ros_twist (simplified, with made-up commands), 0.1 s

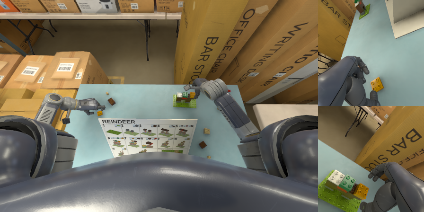R 449 -216 913, 0 0 -100, 100 -7 0, 60, tips 15 9 124, 24 84 125, 6 85 126, -10 40 66, -21 39 60. L 359 399 808, 0 0 -100, -37 93 0, 27, tips 16 -18 107, 16 -76 108, 6 -43 74, -10 -40 66, -21 -39 60. Base. Head 0 66. Camera 92 1 1508, 41 0 -91, 0 -100 0

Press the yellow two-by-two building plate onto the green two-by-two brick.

right_twist: {linear: {x: 0.000, y: 0.000, z: 0.000}, angular: {x: 0.00, y: 0.00, z: 0.00}}
right_gripper: {position: 0.060}
right_thumb: {thumb_x: 0.000, thumb_y: 0.000, thumb_z: 0.000}
right_index: {index_x: 0.000, index_y: 0.000, index_z: 0.000}
right_middle: {middle_x: 0.000, middle_y: 0.000, middle_z: 0.000}
right_ring: {ring_x: 0.000, ring_y: 0.000, ring_z: 0.000}
right_little: {little_x: 0.000, little_y: 0.000, little_z: 0.000}
left_twist: {linear: {x: 0.003, y: 0.013, z: -0.096}, angular: {x: 0.07, y: 0.00, z: 0.07}}
left_gripper: {position: 0.022}
left_thumb: {thumb_x: 0.011, thumb_y: -0.050, thumb_z: 0.001}
left_index: {index_x: 0.013, index_y: 0.052, index_z: 0.000}
left_middle: {middle_x: 0.000, middle_y: 0.000, middle_z: 0.000}
left_ring: {ring_x: 0.000, ring_y: 0.000, ring_z: 0.000}
left_little: {little_x: 0.000, little_y: 0.000, little_z: 0.000}
cmd_vel: {linear: {x: 0.000, y: 0.000}, angular: {z: 0.00}}
head: {pan: 0.00, tilt: 0.00}
